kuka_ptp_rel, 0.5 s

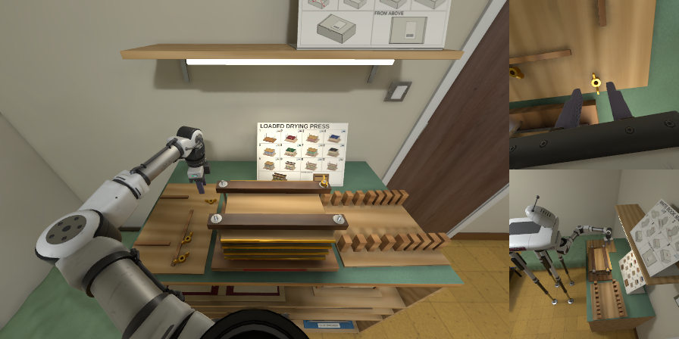R joints -65 93 87 86 -92 -94 63, 771 211 108, -1 0 -100, 100 8 -1, 38. Torso joints 672. Base. Head 0 39. Camera 256 0 615, 78 0 -63, 0 -100 0

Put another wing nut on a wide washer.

PTP_REL {A1 1.03, A2 -1.96, A3 2.01, A4 0.90, A5 1.61, A6 1.85, A7 -1.75}
SET_torso({t1 0.9})
